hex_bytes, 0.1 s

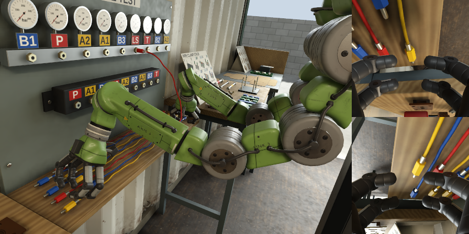R 82 410 1050, 4 87 49, -98 -5 18, 33, tips 19 -24 130, 18 24 131, -18 24 131, -18 -24 130. L -217 410 474, -29 88 -39, 80 0 -61, 33, tips 18 24 131, 18 -24 130, -18 -24 130, -18 24 131. Base. Camera 452, 4 36 93, 100 -10 0

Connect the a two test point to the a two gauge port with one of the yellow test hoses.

81A84D7EF82E7E887CBD6800800800800800800800800800800800800800800800800800800BDF800800800800800800800800800800800800800800800
